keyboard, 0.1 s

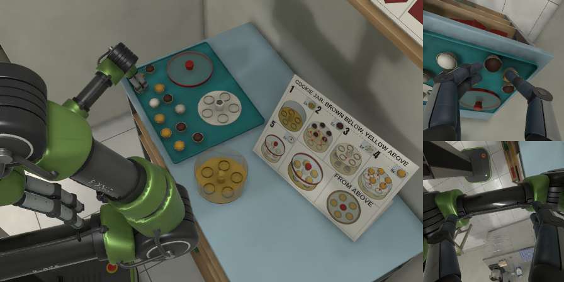R -266 541 223, 0 100 0, 99 0 17, 126, tips 0 -75 146, 12 74 147, -12 74 147. L -283 1167 1006, 21 96 17, -64 0 77, 39, tips 0 29 146, 12 -27 147, -12 -27 147. Base. Camera 2037, -1 84 54, 100 2 0

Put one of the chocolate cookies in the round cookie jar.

L> f5
